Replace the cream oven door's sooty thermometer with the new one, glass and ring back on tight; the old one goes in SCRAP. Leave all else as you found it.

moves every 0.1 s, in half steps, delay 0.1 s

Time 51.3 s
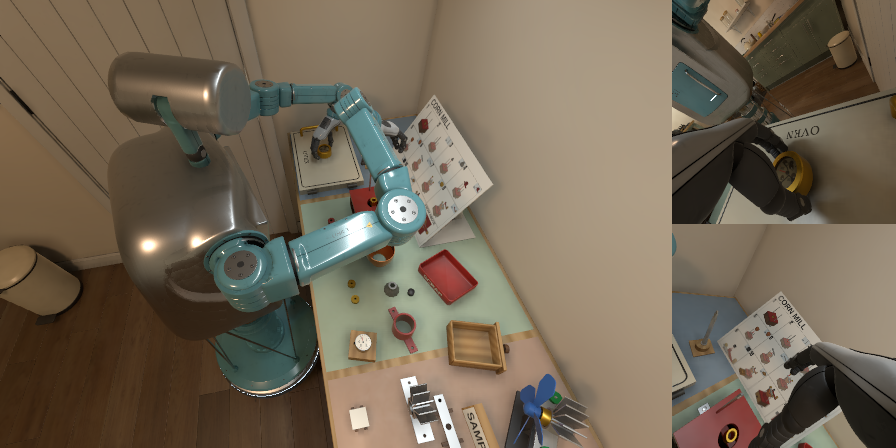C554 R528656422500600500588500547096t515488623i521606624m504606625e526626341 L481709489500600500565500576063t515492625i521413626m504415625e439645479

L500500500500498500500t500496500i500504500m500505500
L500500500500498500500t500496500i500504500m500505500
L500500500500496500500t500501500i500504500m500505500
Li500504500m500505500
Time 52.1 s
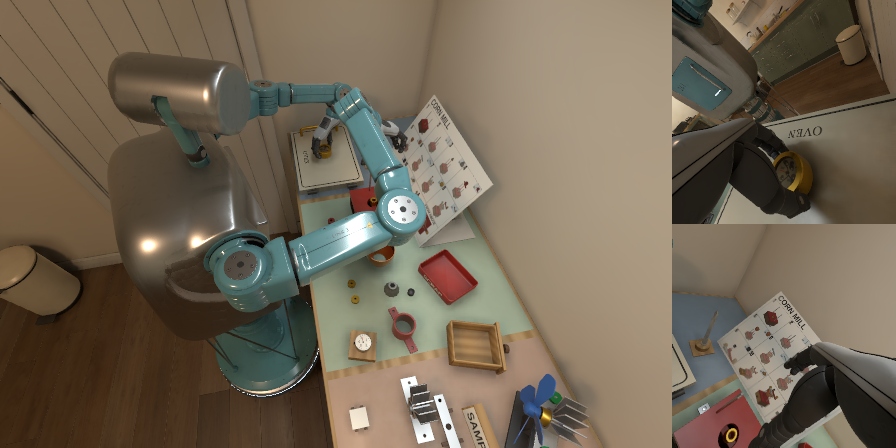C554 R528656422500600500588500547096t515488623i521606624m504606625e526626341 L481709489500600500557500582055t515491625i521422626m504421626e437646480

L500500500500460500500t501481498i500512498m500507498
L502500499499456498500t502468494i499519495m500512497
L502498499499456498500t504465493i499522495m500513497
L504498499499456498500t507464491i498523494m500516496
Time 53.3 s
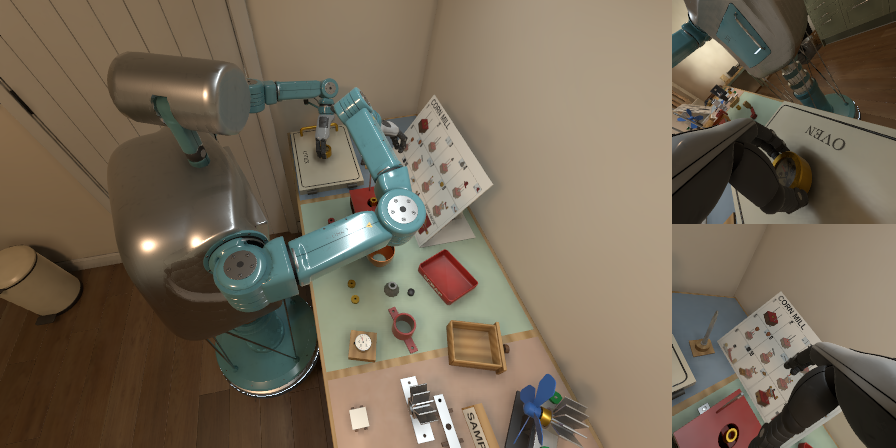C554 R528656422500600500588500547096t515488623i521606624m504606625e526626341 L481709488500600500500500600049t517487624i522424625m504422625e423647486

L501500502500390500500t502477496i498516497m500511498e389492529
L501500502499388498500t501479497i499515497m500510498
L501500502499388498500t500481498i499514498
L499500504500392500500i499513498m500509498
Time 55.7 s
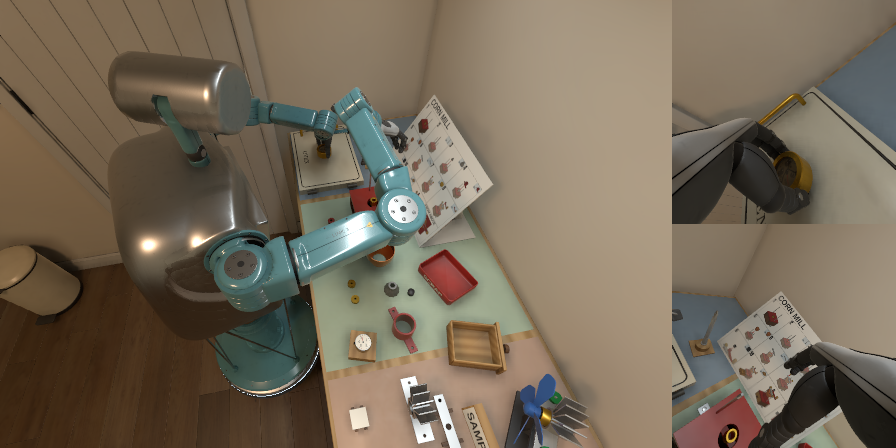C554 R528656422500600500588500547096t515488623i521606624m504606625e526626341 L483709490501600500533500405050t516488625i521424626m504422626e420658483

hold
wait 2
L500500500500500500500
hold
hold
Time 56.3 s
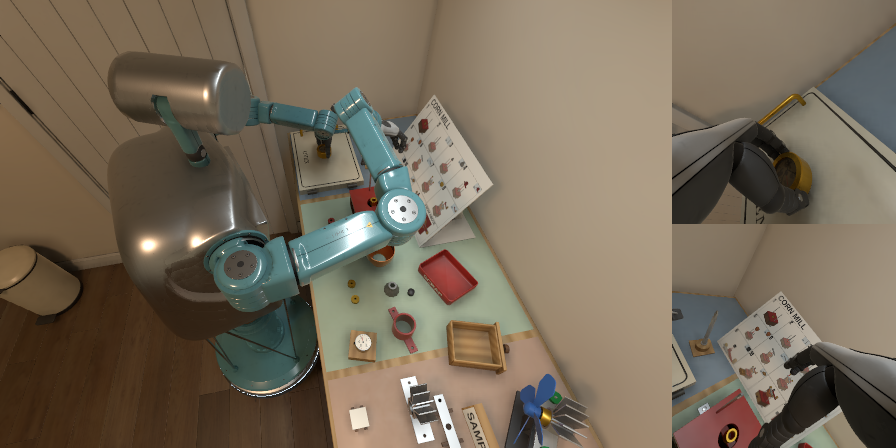C554 R528656422500600500588500547096t515488623i521606624m504606625e526626341 L483709490501600500533500406050t515489625i521424626m504422626e420658483

hold
L497500497501504502500t499489499i500507499m500505499
L494500495501506502500t500497500i500502500m500501500
L494500495499512503500t500501500i500499500m500499500
L496500495499522503500t499502500i500499500m500499500
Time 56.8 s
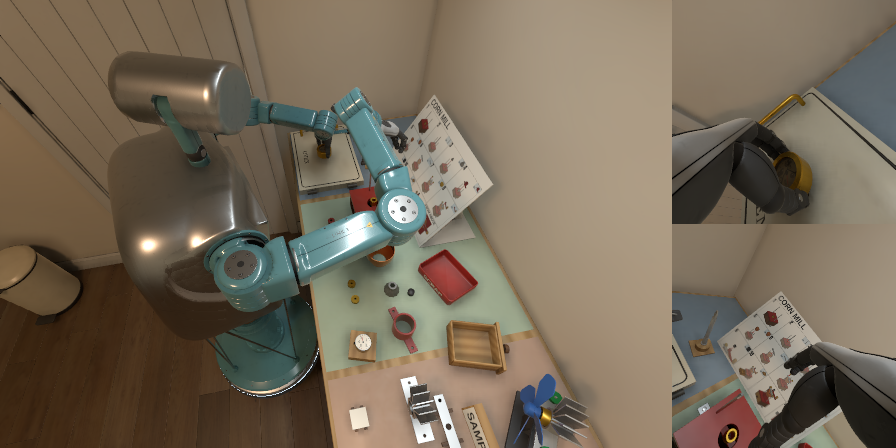C554 R528656422500600500588500547096t515488623i521606624m504606625e526626341 L483709490500600500530500405052t516489625i521423626m504421626e419658483

L497500497500556500500t499502500i499499500m500498500
L499500498500592500500t499503500i499499500m500498500
L499500498500610500500t499506500i500492500m500493500
L499500498500614500500t500504499i500491499e410448526
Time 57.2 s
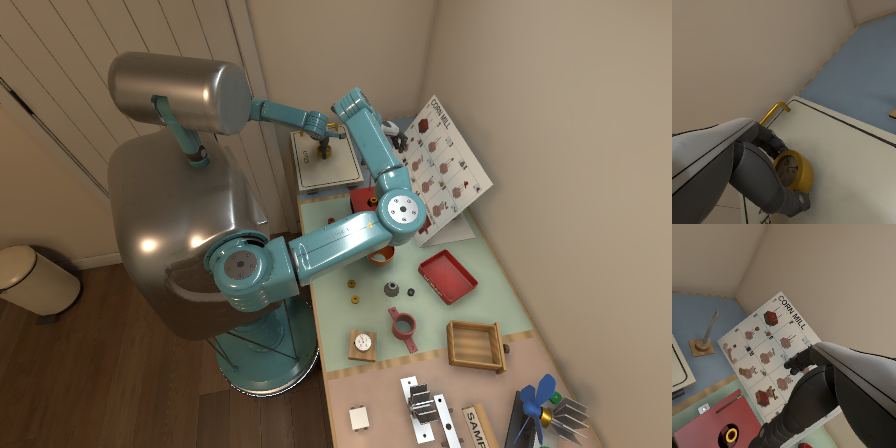C554 R528656422500600500588500547096t515488623i521606624m504606625e526626341 L482709489499600500483500401058t515492625i521419626m504419626e406653487

L499500498497614499500t500501499i500493499m500495499
L499498498497612499500t500499500i500499500
L497500499497606499500i500501500
L498500501500596500500e468460506
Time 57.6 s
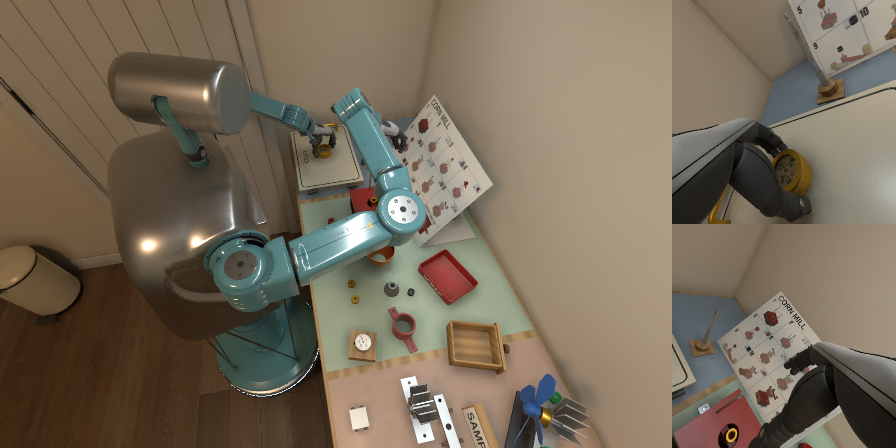C554 R528656422500600500588500547096t515488623i521606624m504606625e526626341 L482709488499600500417499445067t515494624i521412625m504413625e391643490

L501498502499586498500e487460506
L501496504499576498500
L499498504499570498500
L499500503500570500500
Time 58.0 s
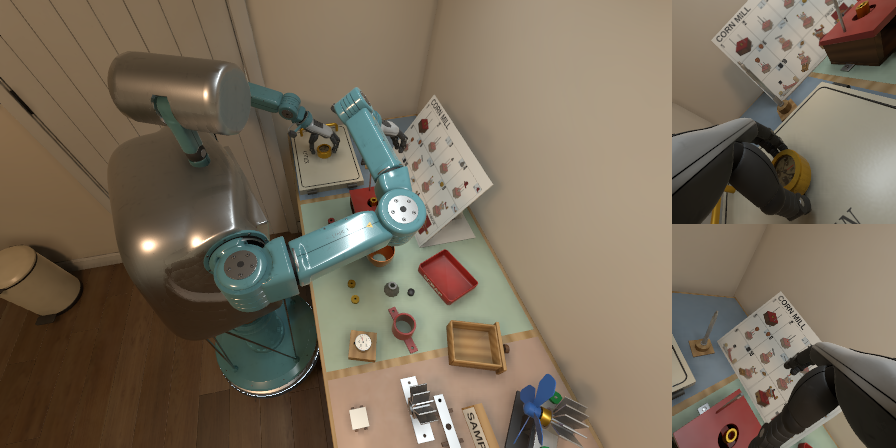C554 R528656422500600500588500547096t515488623i521606624m504606625e526626341 L482709488500600500400499501066t515494624i521413625m504413625e390638491

L501500502500574500500
L502500499500578500500
L499500498498584501500
L499500498498598501500e574518496
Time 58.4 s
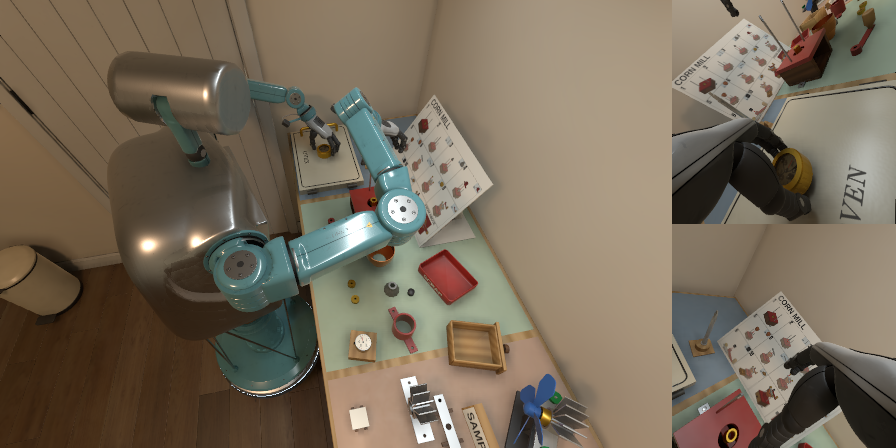C554 R528656422500600500588500547096t515488623i521606624m504606625e526626341 L482709489499600501415499552066t515494624i521413625m504413625e398641491

L500500500500610500500
L502498499500614500500
L500500500500614500500
L499500503502614499500e617500465
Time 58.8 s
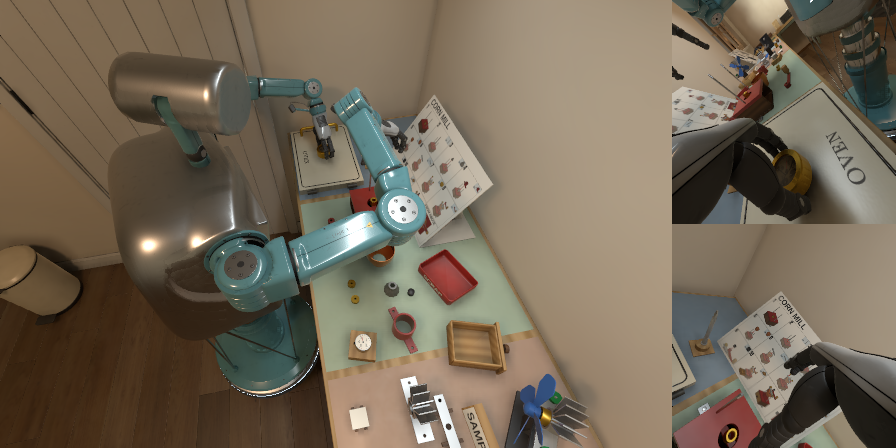C554 R528656422500600500588500547096t515488623i521606624m504606625e526626341 L482709489500600499476501597066t515494624i521413625m504413625e419645488

L499500503503616501500
L501498502503616501500
L501500502503598501500
L501500504503556501500
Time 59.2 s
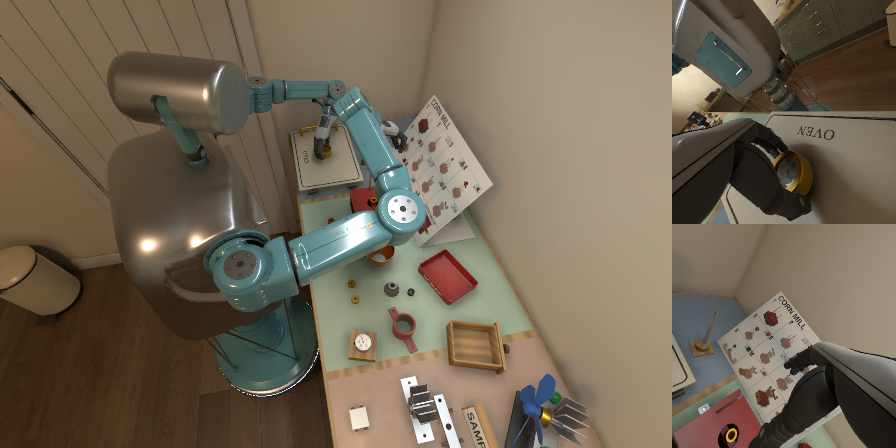C554 R528656422500600500588500547096t515488623i521606624m504606625e526626341 L482709489501600499554501584066t515494624i521413625m504413625e438644480

hold
hold
hold
Lt500499500i500502500m500502500
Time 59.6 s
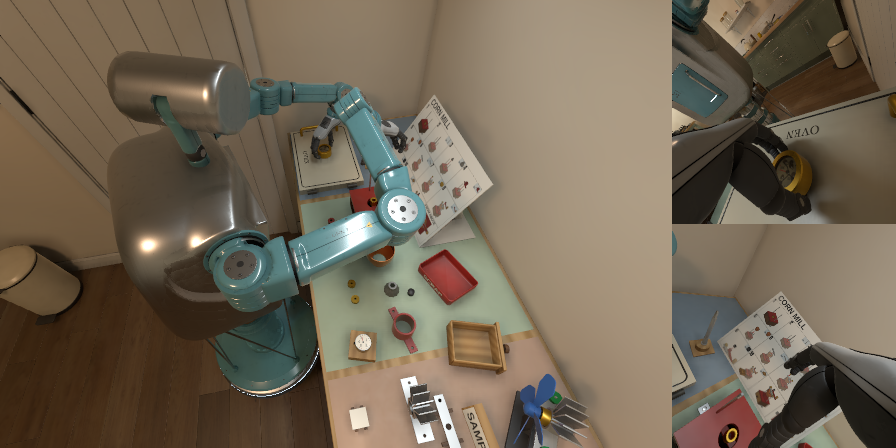C554 R528656422500600500588500547096t515488623i521606624m504606625e526626341 L482709489500600500566500575066t515494624i521413625m504413625e439644479

L500500500500498500500t500496500i500505500m500505500
Li500505500
L500500500500496500500t500496500i500505500m500505500
Lt500496500i500505500m500505500
L500500500500496500500t500496500i500505500m500505500
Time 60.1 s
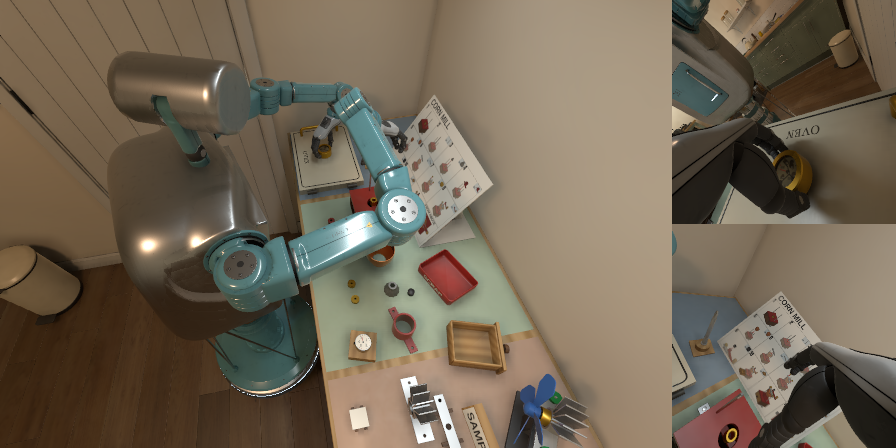C554 R528656422500600500588500547096t515488623i521606624m504606625e526626341 L482709489500600500564500576056t515490625i521418625m504419625e439644479

L500500500500494500500t500496500i501500500m500501500
L500500500502486499500i500502500
L500500500502450499500t501491499i500506499m500503499e471498520
L500500500500410500500t502485498i499511499m500505499
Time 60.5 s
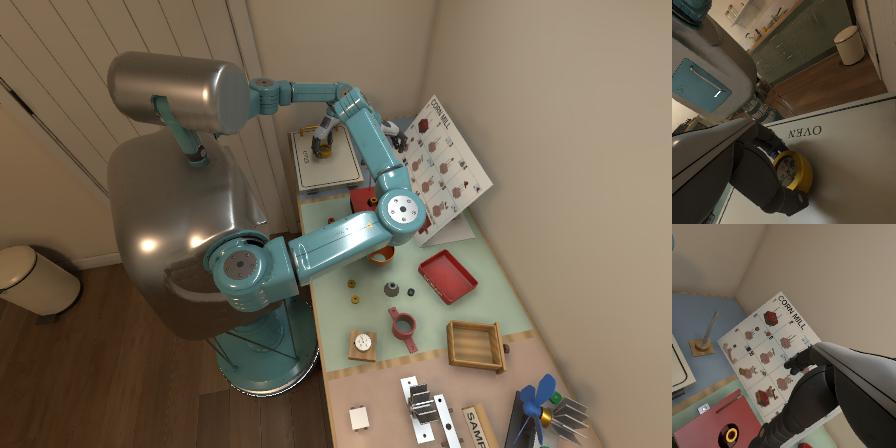C554 R528656422500600500588500547096t515488623i521606624m504606625e526626341 L482709489500600500557499582054t514488625i521419625m504420625e436644481

L498500501498390501500t502485498m500506499
L498500501498384501500t502484498i499512499m500507499e390500543
L499500498500384500500
L499500498500384500500
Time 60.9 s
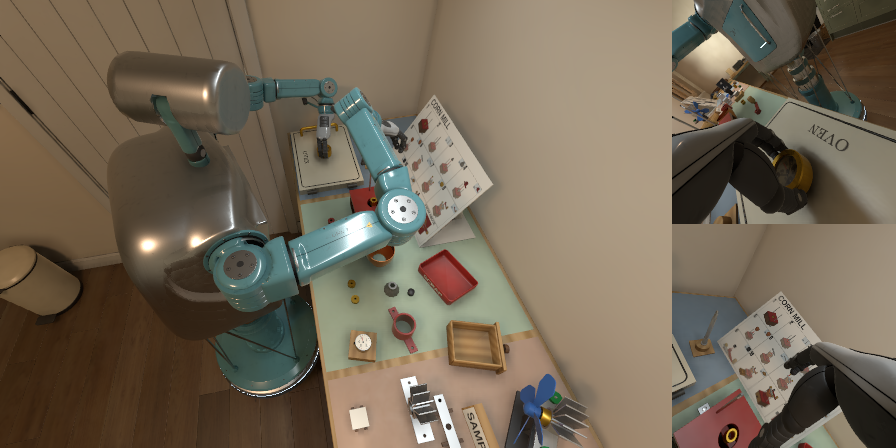C554 R528657422500600500588500547096t515488623i521606624m504606625e526626341 L482709489499600501484499599051t515486624i521420625m504421625e416644489

L500500500499384498500
L500500500499386498500e401474512
L500500500499400498500
L500500500499418498500
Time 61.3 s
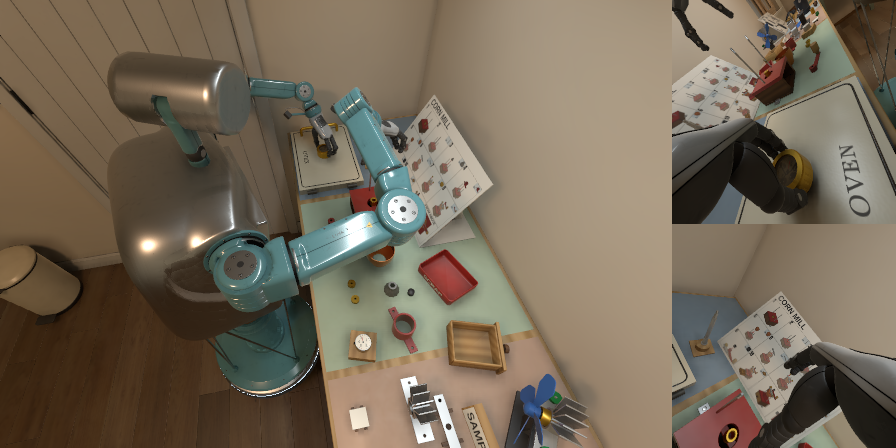C554 R528656422500600500588500547096t515488623i521606624m504606625e526626341 L482709489499600501417499556051t515487624i521420625m503421625e396640491

L500500500499426498500
L500500500500430500500
L500500500500432500500
L500500500500432500500
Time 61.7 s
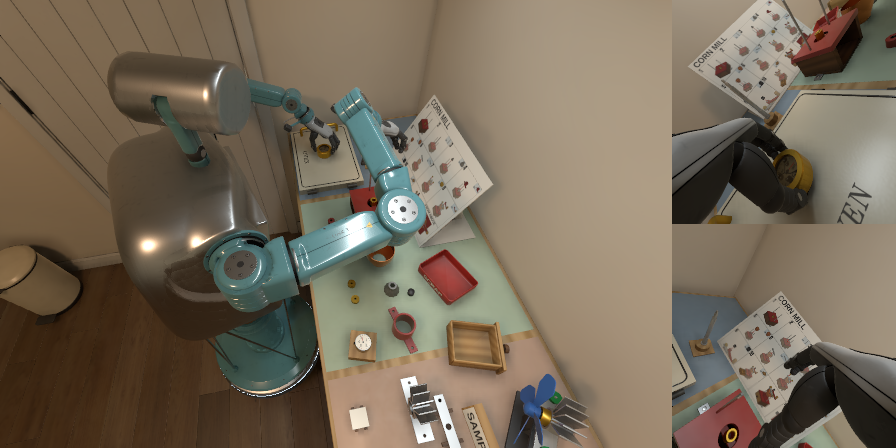C554 R528656422500600500588500547096t515488623i521606624m504606625e526626341 L482709488499600500400499507051t515487624i521420625m503421625e390637491

L500500500500428500500
L500500500500418500500
L503500501499408498500
L503500501499398498500
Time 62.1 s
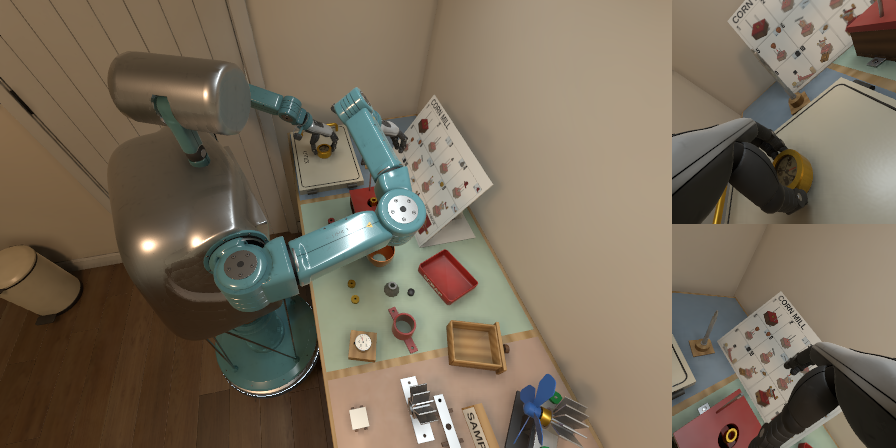C554 R528656422500600500588500547096t515488623i521606624m504606625e526626341 L482709489499600500411499454051t515487624i521420625m503421625e392640491

L503500501500390500500
L501500504501386502500e589538489
L501500504501384502500
L501500502501384502500
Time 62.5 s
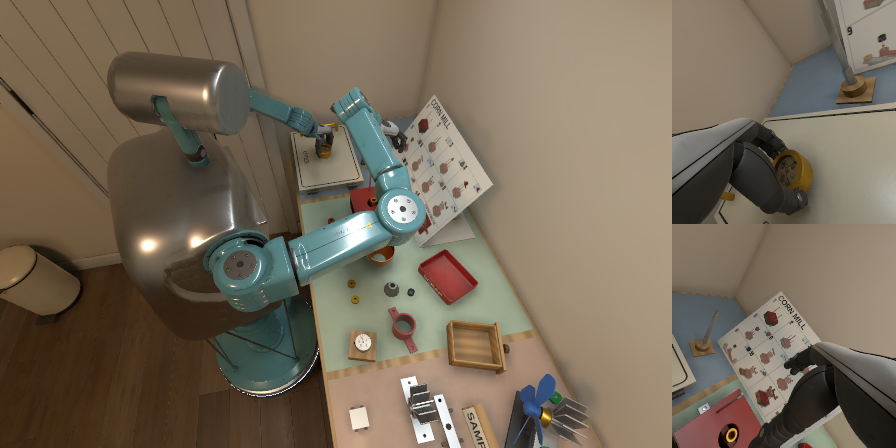C554 R528656422500600500588500547096t515488623i521606624m504606625e526626341 L482709489501600499469500405051t515488624i521421626m503422625e408648489

L501500502501388502500
L500500500501426502500e562518476
L500500500501468502500
hold
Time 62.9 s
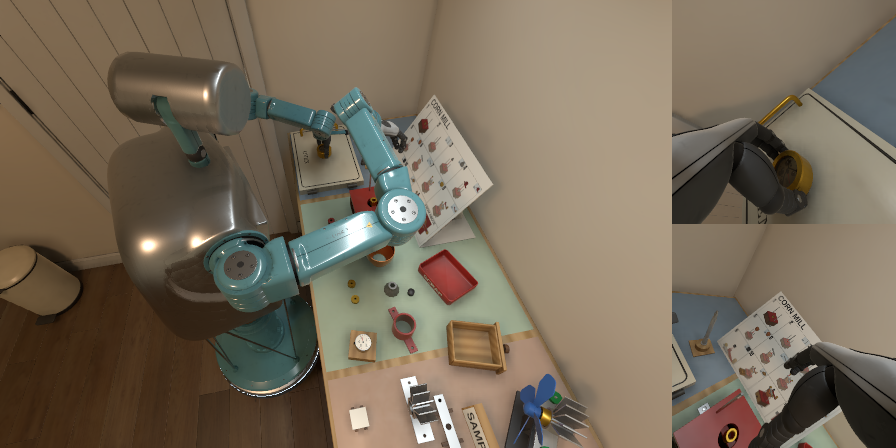C554 R528656422500600500588500547096t515488623i521606624m504606625e526626341 L482709489501600500531500405051t514488624i521422626m503422625e421653485

Lt504483498m501505499
hold
Lt502490499i500506499m500503499
L500500500500502500500t500499500i500501500m499500500
L500500500500508500500t500501500i500499500m500499500
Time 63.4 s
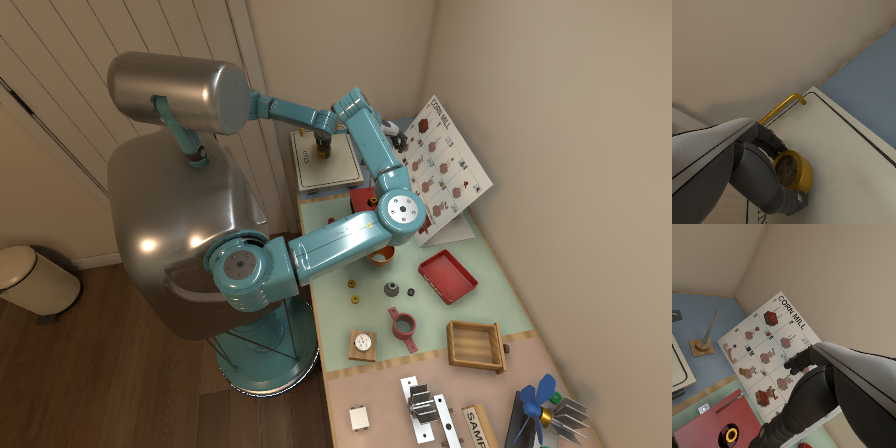C554 R528656422500600500588500547096t515488623i521606624m504606625e526626341 L482709489500600500532500405052t514488624i521421625m504422625e421653485

L500500500500514500500t500501500i500498500m500498500
L502500499500534500500t500502500i500498500m500498500
L500500500500572500500t499502500i500497500m500497500
L499500498500600500500t500505500i500493500m500494500
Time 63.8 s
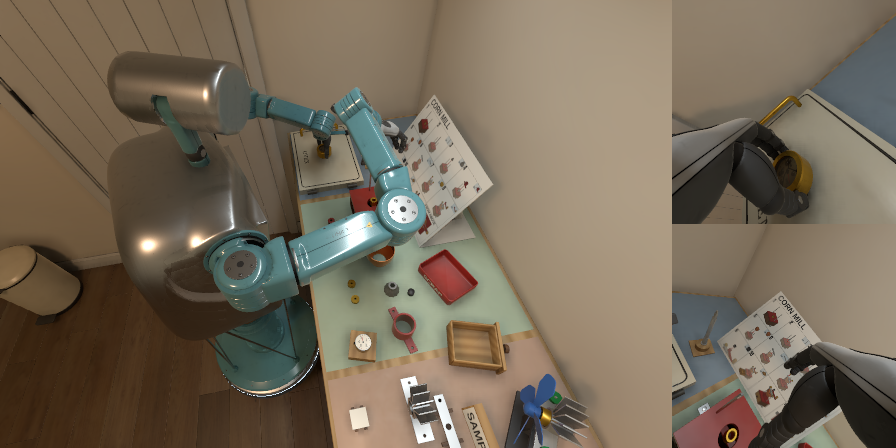C554 R528656422500600500588500547096t515488623i521606624m504606625e526626341 L483709489500600500513500401056t514491624i521419626m503419625e415651487

L497500497500612500500t500503500i500494500m501494500
L499500498500614500500t501502500e410456520
L499500498498614501500t501500500
L497500499498610501500
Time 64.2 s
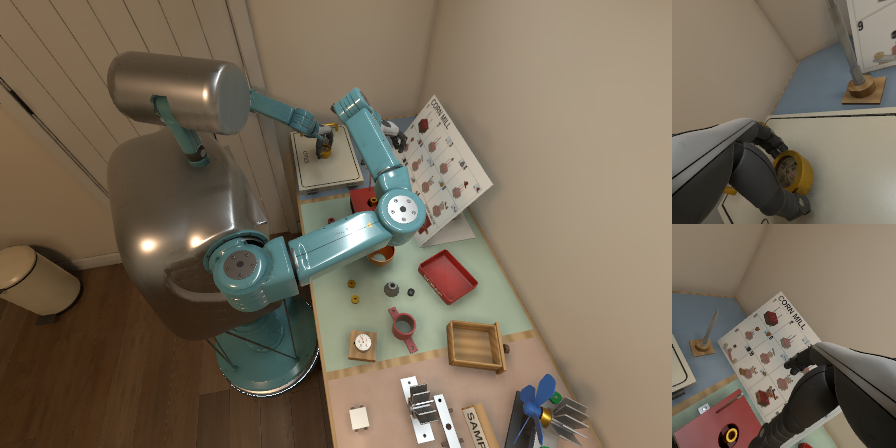C554 R528656422500600500588500547096t515488623i521606624m504606625e526626341 L483709489500600500439500421066t514494624i521413626m504413625e397643491

L497500499500600500500
L497500499499592498500e476462503
L500498500497580499500
L499498504499570498500
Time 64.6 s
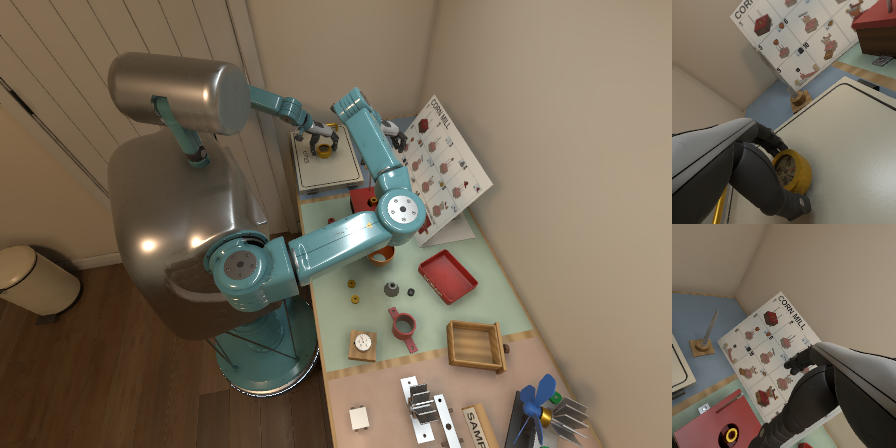C554 R528656422500600500588500547096t515488623i521606624m504606625e526626341 L482709488499600500402499480066t515494624i521413626m504413625e390636491

L499500503500566500500e511490503
L499500503500566500500
L500498500500570500500
L499500498500576500500
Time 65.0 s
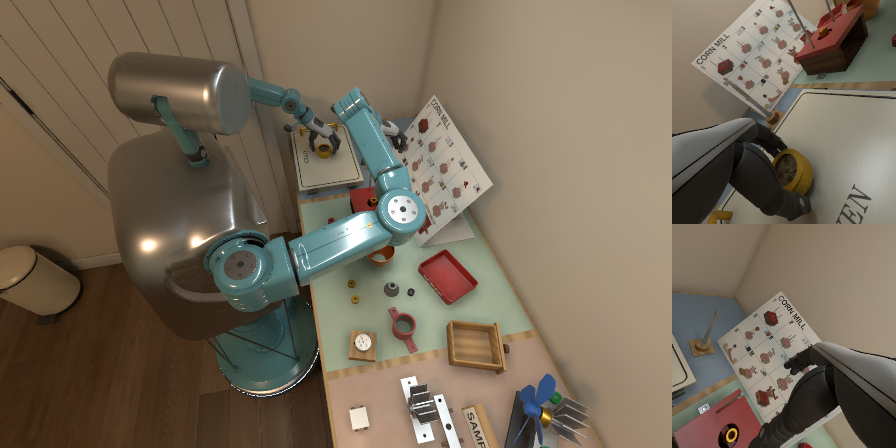C554 R528656422500600500588500547096t515488623i521606624m504606625e526626341 L482709489499600500404499527066t515494624i521413626m504413625e394636492

L499500498500582500500
L499500498498596501500
L500500500498608501500e595518489
L500500500499614498500
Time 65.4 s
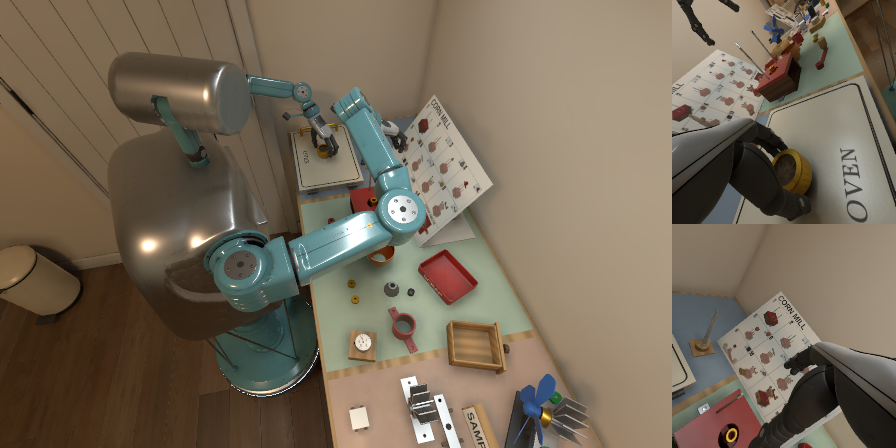C554 R528656422500600500588500547096t515488623i521606624m504606625e526626341 L481709489500600500439500579066t515494624i521413626m504413625e408640491

L501500502502616499500
L498500501503616501500
L501500502503614501500e610498457
L501500502503614501500
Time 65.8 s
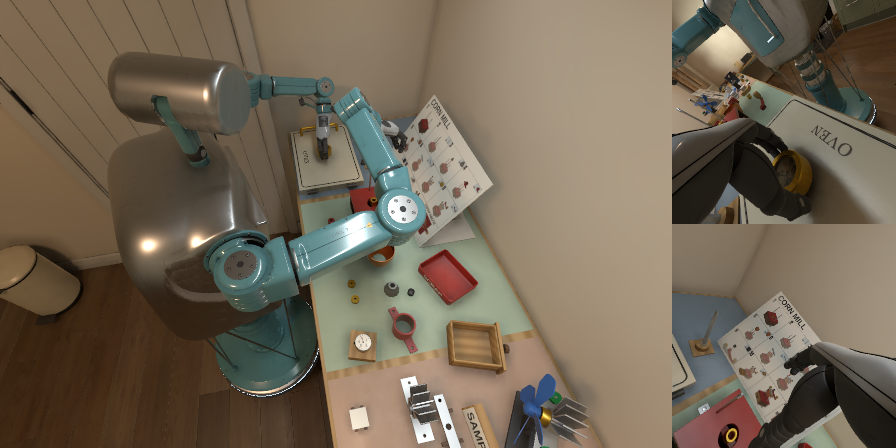C554 R528656422500600500588500547096t515488623i521606624m504606625e526626341 L481709489501600499517500599066t515494624i521413626m504413625e430642484

L501498504503598501500
L499500503503556501500
hold
L499500503503502501500
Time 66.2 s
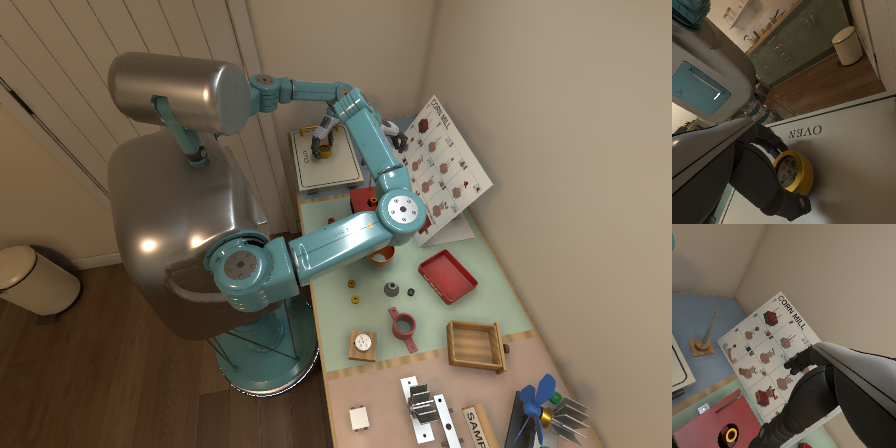C554 R528656422500600500588500547096t515488623i521606624m504606625e526626341 L482708489501600499566500575066t515494624i521413626m504413625e439642480

hold
Lt500498500i500501500m500502500
Lt500494500i500504500m500505500
L500502500500498500500
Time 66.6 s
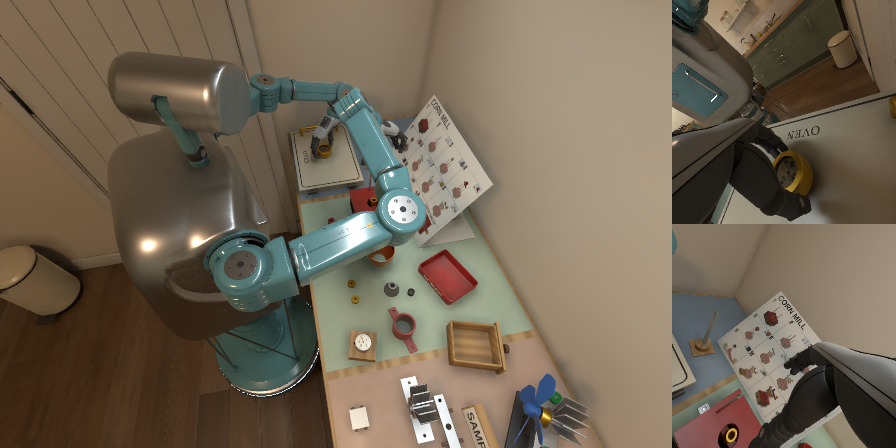C554 R528656422500600500588500547096t515488623i521606624m504606625e526626341 L481708489500600500566500575064t515493624i521413626m504414625e439641480

Lt500495500i500504500m500505500
L500500500500498500500t500496500i500504500m500505500
L500500500500498500500t500501500i500505500m500505500
L500500500500496500500i500505500m500499500
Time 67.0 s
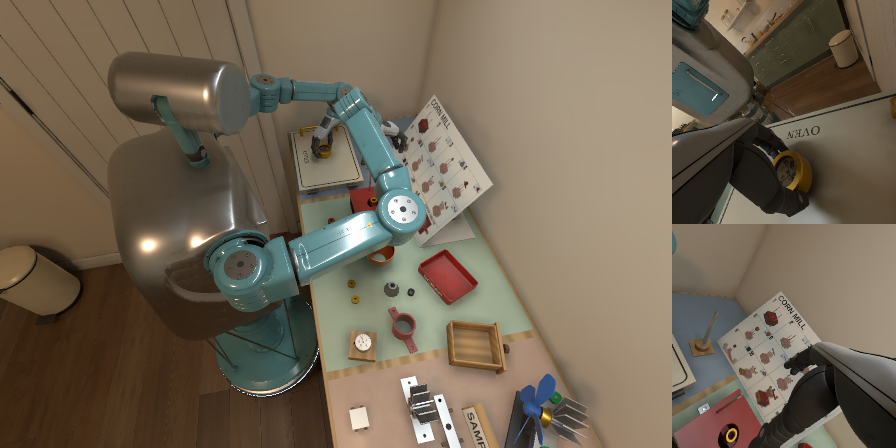C554 R528656422500600500588500547096t515488623i521606624m504606625e526626341 L481709489500600500565500576054t515488624i521419626m504420625e439642480

L500500500500494500500i500505500m500499500
L500500500500490500500t500495500i500502500m500502500
L500500500500458500500t501489499i500506499m500505499
L500500500500416500500t501483499i500510499m500507499e445500532
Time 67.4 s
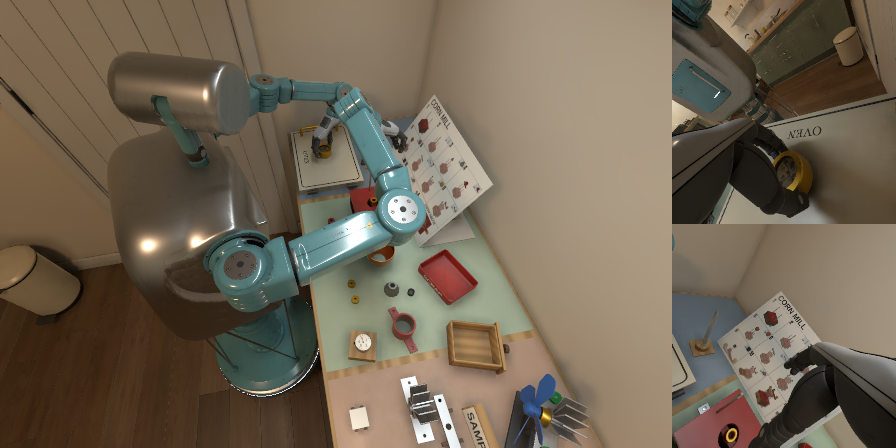C554 R528656422500600500588500547096t515488623i521606624m504606625e526626341 L481709489500600500559500581053t515489624i521421626m504420625e437642481

L500500500500392500500t501484498i499510498
L500500500500386500500t501484498i499512498m500507499
L502500499499384498500m500508499e384492539
L502500499499384498500
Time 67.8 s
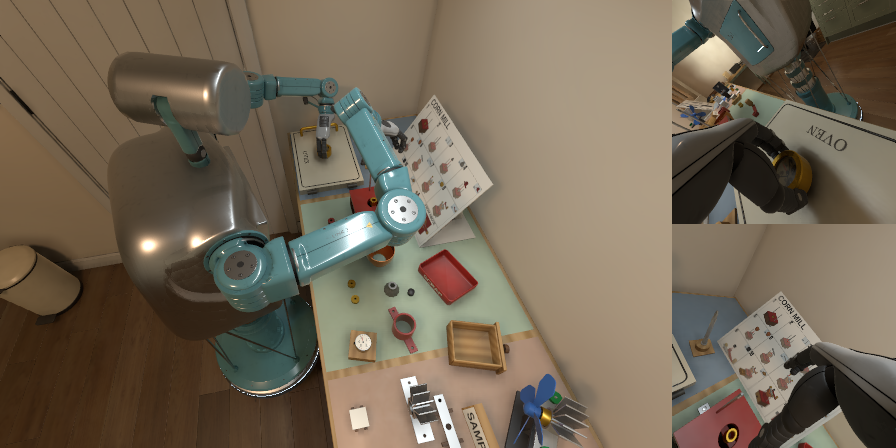C554 R528656422500600500588500547096t515488623i521606624m504606625e526626341 L481709489499600501488499599051t515487624i521421625m504420625e417641489

L502500499499384498500
L501500502500386500500
L501500502499400498500e425472507
L501500502499416498500
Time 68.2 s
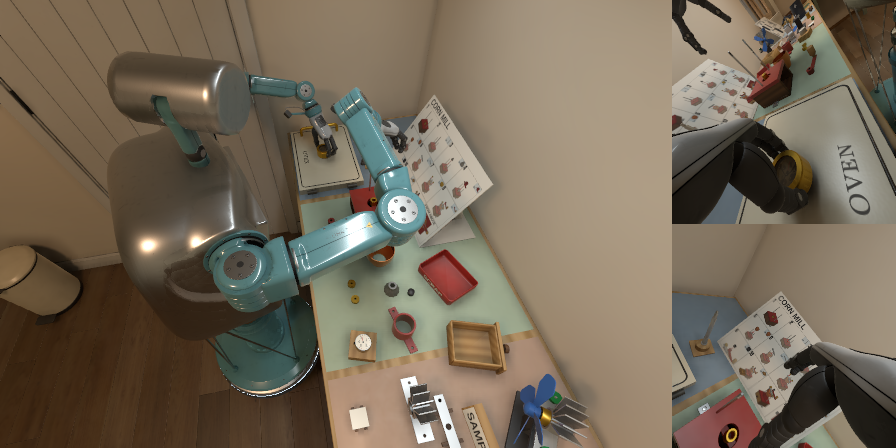C554 R528656422500600500588500547096t515488623i521606624m504606625e526626341 L482709488499600500419499559051t515487624i521421625m504421625e397637492

L501500502502428499500
L499500503502432499500
L499500503500434500500
L499500503500434500500
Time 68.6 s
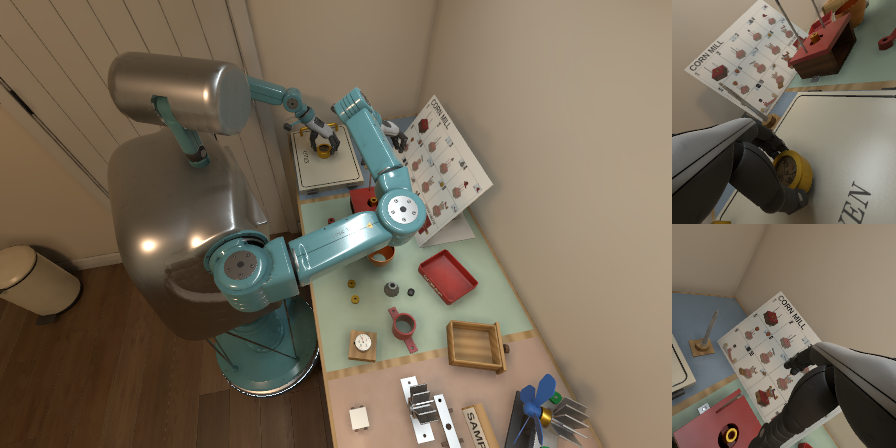C554 R528656422500600500588500547096t515488623i521606624m504606625e526626341 L482708488499600500401499511051t515487624i521421625m504421626e391634492

L499500503500432500500
L499500503500424500500
L499500503500416500500
L499500503502408499500
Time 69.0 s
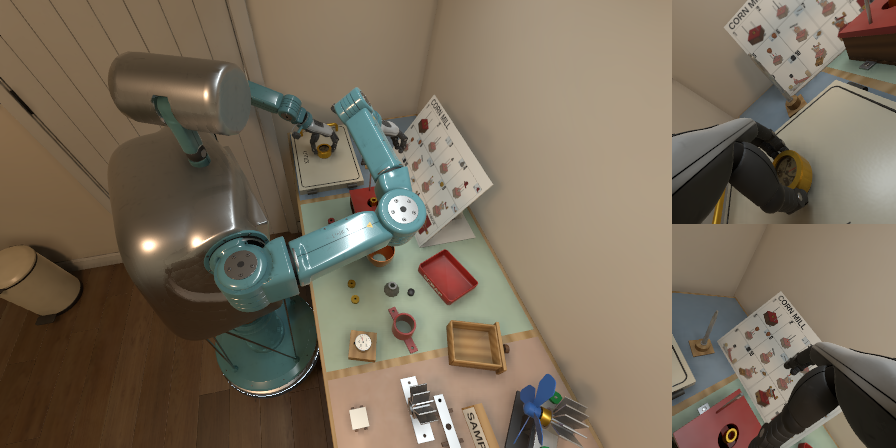C554 R528656422500600500588500547096t515488623i521606624m504606625e526626341 L482708488500600499408499461051t515487624i521421625m504421626e393637491

L499500503503396501500
L499500504501388502500
L499500504501384502500
L499500503503384501500e596530480
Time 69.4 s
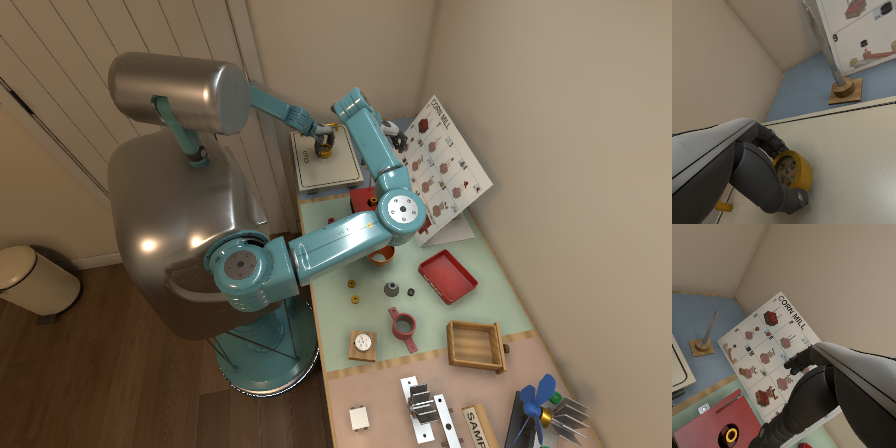C554 R528656422500600500588500547096t515488623i521606624m504606625e526626341 L483708489500600499459499409051t516487624i521422625m504421626e407643490

L498500501503384501500t499483498i499510499
L498500501501406502500
L497500499501450502500
hold
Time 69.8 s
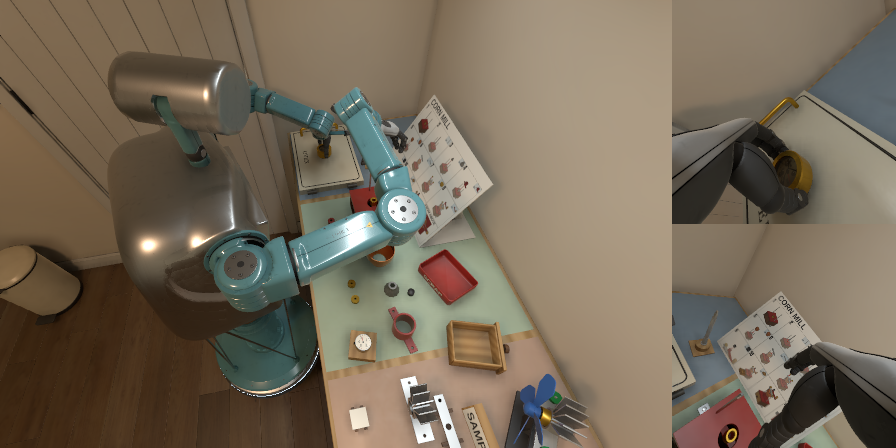C554 R528656422500600500588500547096t515488623i521606624m504606625e526626341 L483708489500600500530500405051t515487624i521422625m504421626e422648486

L497500499
hold
L500500500500500500500
hold
hold
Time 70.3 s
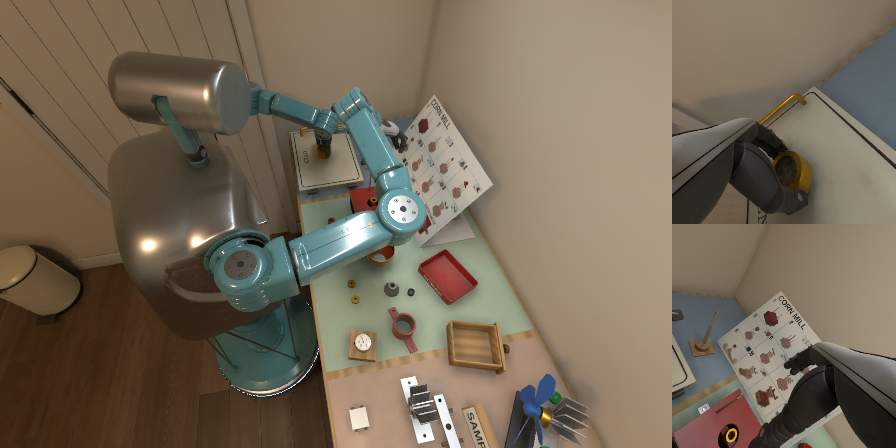C554 R528656422500600500588500547096t515488623i521606624m504606625e526626341 L483708489500600500533500406051t515487624i521422625m504421626e422649486

hold
L497500499500504500500t500485498m501506498
L497500499500506500500t500493499i500504499m500503499
L497500499500512500500t499500500i500499500m500499500
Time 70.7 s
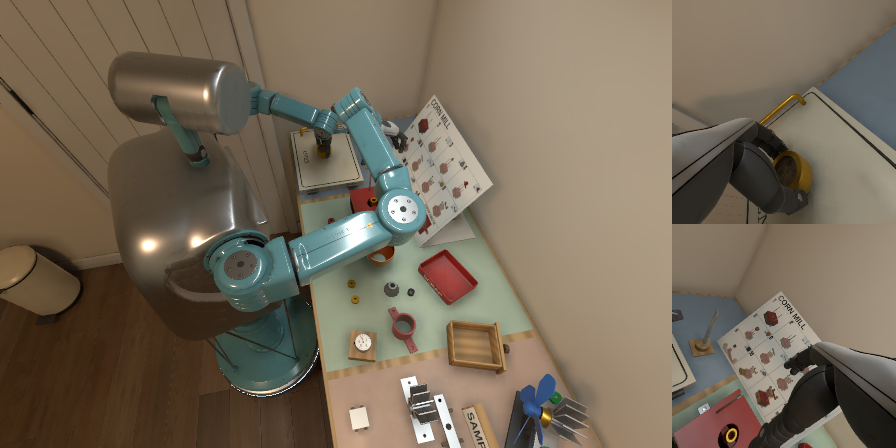C554 R528656422500600500588500547096t515488623i521606624m504606625e526626341 L483708489500600500531500405051t515488624i521422625m504421625e422648486

L497500499500524500500t499501500
L500500500500556500500t499502500i500499500m500498500
L502500499500592500500t499502500i500498500m500498500
L499498498500610500500t499504500i500496500m500496500
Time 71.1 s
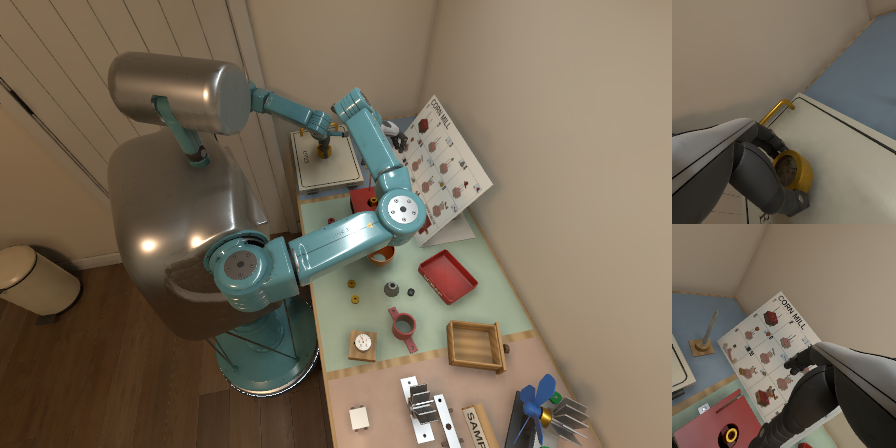C554 R528656422500600500588500547096t515488623i521606624m504606625e526626341 L483708489499600500493500400056t515490624i521419625m504419626e414646489

L499498498499614498500t500505500i500493500m500494500e405462519
L499500498497614499500t500503500i500495500
L499500498499612498500
L497500499499602498500
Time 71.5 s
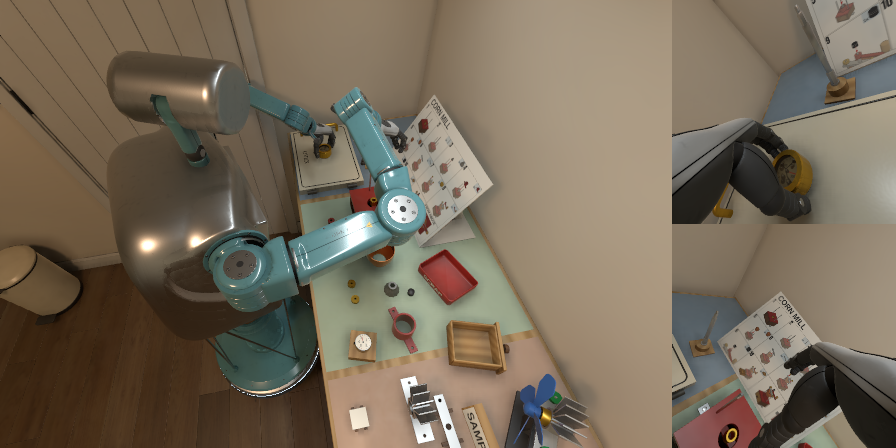C554 R528656422500600500588500547096t515488623i521606624m504606625e526626341 L482709488499600500423499437066t515494624i521413625m504413626e395639491

L498498501500590500500e465472503
L501498502498580501500
L501498502499572498500
L499498503499568498500t500499500
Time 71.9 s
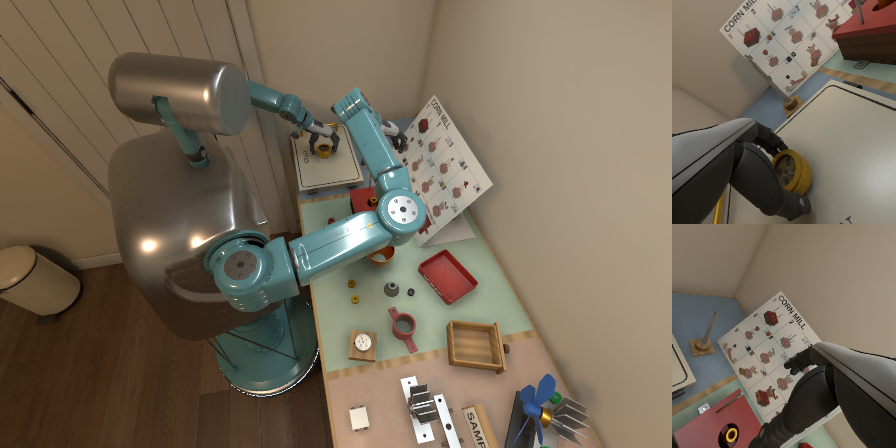C554 R528656422500600500588500547096t515488623i521606624m504606625e526626341 L482709488499600500400499491066t515494624i521413625m504413626e391635491

L499498503500566500500
L500500500500568500500
L499502498500572500500e532506501
L501500497500574500500
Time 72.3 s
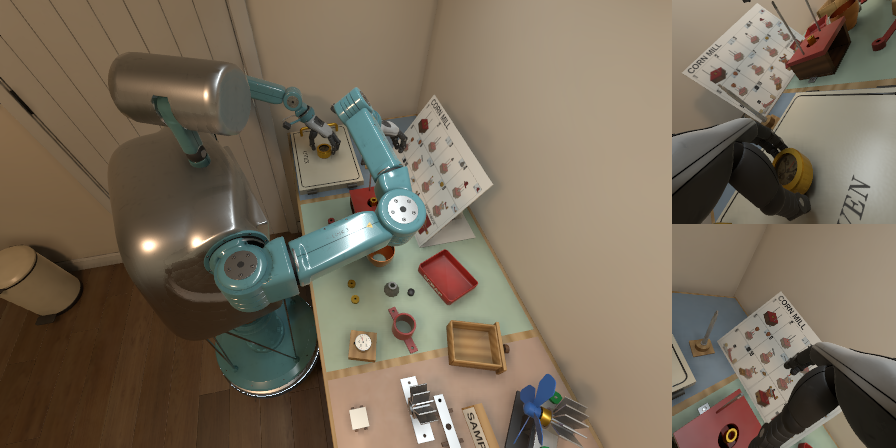C554 R528656422500600500588500547096t515488623i521606624m504606625e526626341 L482709489499600500408499539065t515493624i521413625m504413626e395635492

L502498499500584500500
L499500498500600500500
L500500500498610501500e599518488
L498500501500614500500
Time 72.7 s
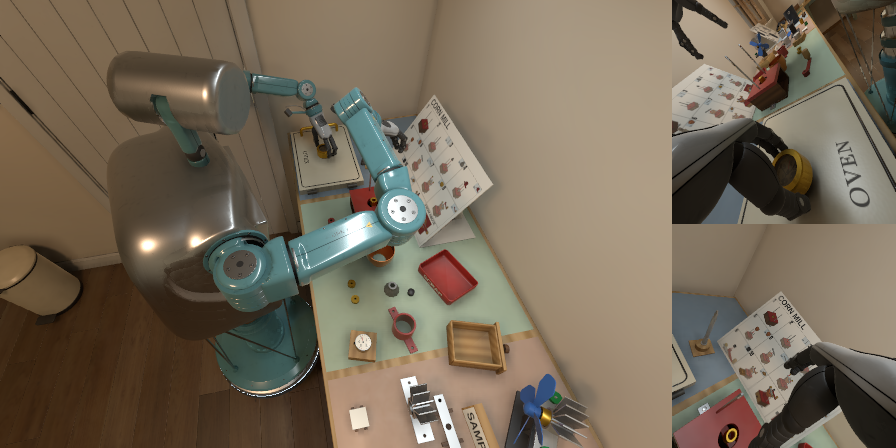C554 R528656422500600500588500547096t515488623i521606624m504606625e526626341 L482708489500600500453500588065t515493624i521413625m504413626e410639491

L501500502500616500500
L501500502500616500500e616504457
L501500502503614501500
L499498503504614501500
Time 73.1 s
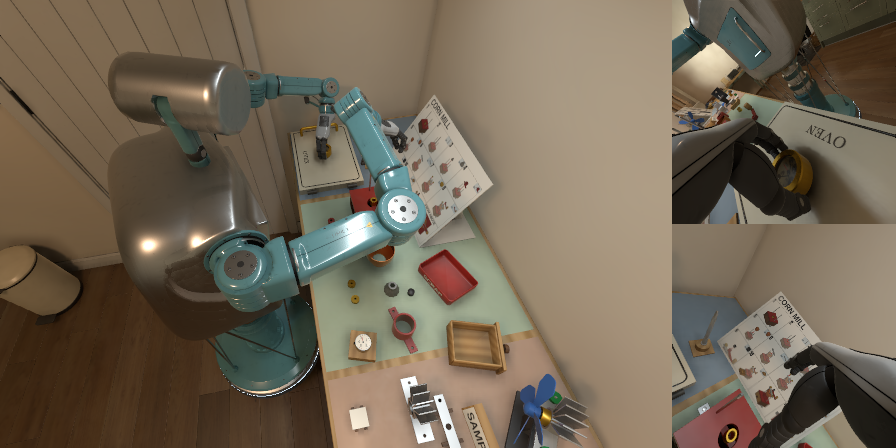C554 R528656422500600500588500547096t515488623i521606624m504606625e526626341 L482708489501600499532501595065t515493624i521413625m504413626e433641483

L499500503503586501500
L501500504503542501500
hold
hold
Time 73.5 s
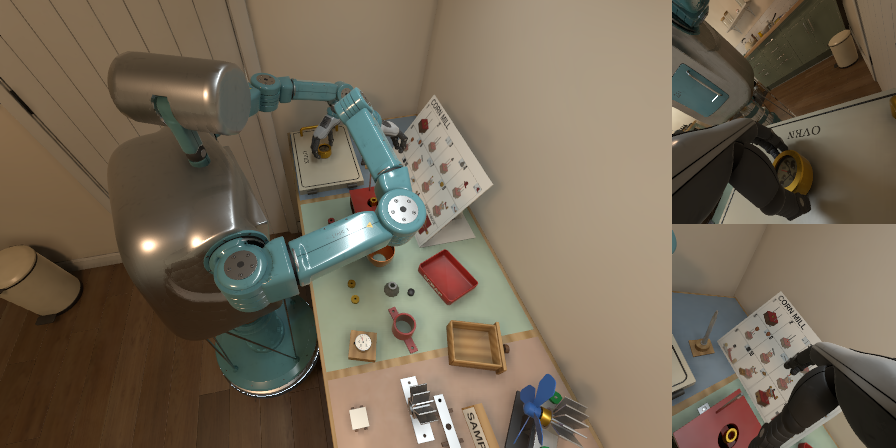C554 R528656422500600500588500547096t515488623i521606624m504606625e526626341 L482708489500600499566500575065t515493624i521413625m504413626e440641479

L500500500
hold
hold
Lt500496500i500503500m500503500
L500500500500498500500t500495500i500505500m500505500
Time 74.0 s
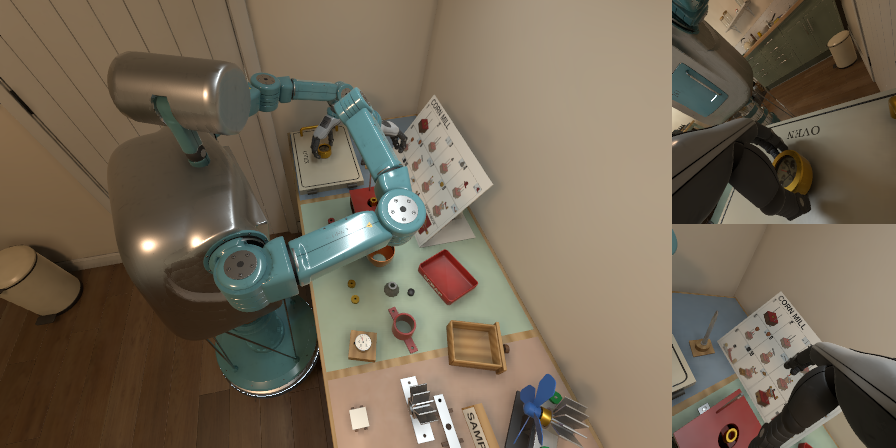C554 R528656422500600500588500547096t515488623i521606624m504606625e526626341 L482708489500600500566500575064t515492624i521414625m504413626e440641480

Lt500495500
L500500500500498500500t500495500i500505500m500505500
L500500500500498500500t500496500i500505500m500505500
L500500500500496500500t500501500i500501500m500505500
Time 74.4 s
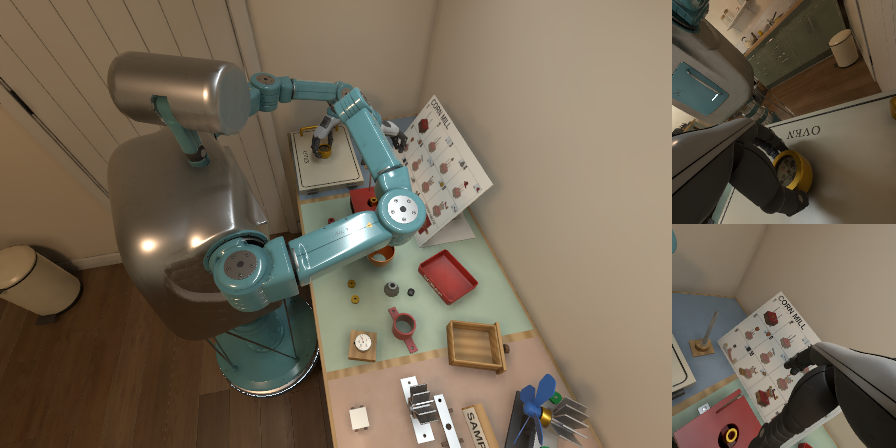C554 R528656422500600500588500547096t515488623i521606624m504606625e526626341 L482708489500600500565500576054t515488624i521419626m504419626e440641480

L500500500500494500500t500498500i500502500m500501500
L500500500500484500500t501491499i500505499m500502499
L500502500500448500500t501484499i499509499m500504499e472498517
L500502500500410500500t502483498i499510499m500505499
